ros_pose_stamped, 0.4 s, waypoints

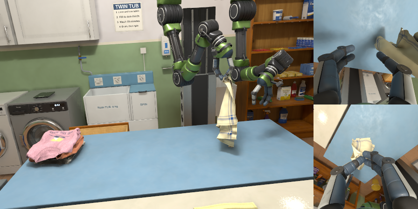R 484 -43 1243, 10 0 -100, -70 -71 -7, 0, tips 0 -9 143, 12 1 146, -12 2 146. L 449 165 1090, 0 -22 -97, 35 -91 21, 51, tips 0 34 145, 12 -33 146, -12 -33 146. Base. Camera 1482 -431 1458, -95 7 -31, 9 99 -6
right_pose: {position: {x: 0.4838, y: -0.0428, z: 1.2432}, orientation: {x: -0.925, y: 0.377, z: -0.046, w: 0.017}}
right_gripper: {position: 0.0000}
right_thumb: {thumb_x: 0.0000, thumb_y: -0.0093, thumb_z: 0.1431}
right_index: {index_x: 0.0115, index_y: 0.0011, index_z: 0.1456}
right_middle: {middle_x: -0.0115, middle_y: 0.0020, middle_z: 0.1460}
left_pose: {position: {x: 0.4486, y: 0.1647, z: 1.0903}, orientation: {x: 0.977, y: 0.179, z: -0.020, w: 0.110}}
left_gripper: {position: 0.0505}
left_thumb: {thumb_x: 0.0000, thumb_y: 0.0343, thumb_z: 0.1453}
left_index: {index_x: 0.0115, index_y: -0.0334, index_z: 0.1465}
left_middle: {middle_x: -0.0115, middle_y: -0.0332, middle_z: 0.1463}
base: {forward: 0.0000, left: 0.0000, turn_left: 0.000}

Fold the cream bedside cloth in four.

right_pose: {position: {x: 0.4740, y: -0.0327, z: 1.2902}, orientation: {x: -0.935, y: 0.344, z: -0.077, w: 0.029}}
right_gripper: {position: 0.0003}
right_thumb: {thumb_x: 0.0000, thumb_y: 0.0125, thumb_z: 0.1312}
right_index: {index_x: 0.0115, index_y: -0.0174, index_z: 0.1350}
right_middle: {middle_x: -0.0115, middle_y: -0.0176, middle_z: 0.1350}
left_pose: {position: {x: 0.4303, y: 0.1843, z: 1.0719}, orientation: {x: 0.970, y: 0.133, z: -0.026, w: 0.204}}
left_gripper: {position: 0.0508}
left_thumb: {thumb_x: 0.0000, thumb_y: 0.0347, thumb_z: 0.1451}
left_middle: {middle_x: -0.0115, middle_y: -0.0333, middle_z: 0.1462}
base: {forward: 0.0000, left: 0.0001, turn_left: 0.000}
